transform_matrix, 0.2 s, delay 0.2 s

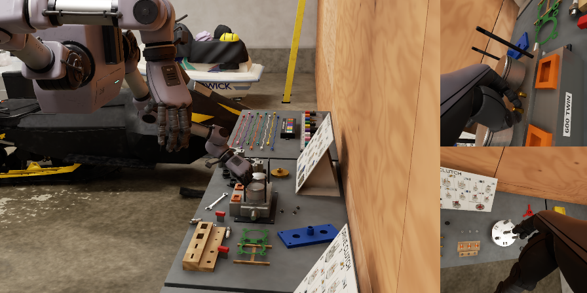R 377 -456 1452, -40 23 -89, 71 -54 -46, 96, tips 15 -12 123, 26 105 124, 5 106 125, -16 106 122, -40 102 103. L 440 512 887, 38 20 -90, -70 70 -14, 0, tips 12 -39 124, 21 -58 126, 5 -45 63, -12 -43 56, -28 -40 51. Base. Camera 651 -1412 1753, -16 93 -33, 99 16 -2
right matrix: 0.584 0.708 -0.397 0.377 0.811 -0.538 0.232 -0.456 -0.050 -0.457 -0.888 1.452; gripper: 0.096; thumb: 0.015 -0.012 0.123; index: 0.026 0.105 0.124; middle: 0.005 0.106 0.125; ring: -0.016 0.106 0.122; little: -0.040 0.102 0.103
left matrix: -0.607 -0.697 0.382 0.440 -0.680 0.704 0.203 0.512 -0.410 -0.137 -0.902 0.887; gripper: 0.000; thumb: 0.012 -0.039 0.124; index: 0.021 -0.058 0.126; middle: 0.005 -0.045 0.063; ring: -0.012 -0.043 0.056; little: -0.028 -0.040 0.051
base: 0.000 0.000 0.000

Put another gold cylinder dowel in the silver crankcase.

right matrix: 0.584 0.708 -0.398 0.377 0.811 -0.538 0.232 -0.456 -0.050 -0.457 -0.888 1.452
left matrix: -0.607 -0.697 0.381 0.440 -0.680 0.704 0.203 0.512 -0.410 -0.136 -0.902 0.887; gripper: 0.006; thumb: 0.014 -0.032 0.124; index: 0.021 -0.062 0.126; middle: 0.005 -0.043 0.070; ring: -0.012 -0.040 0.063; little: -0.028 -0.039 0.055
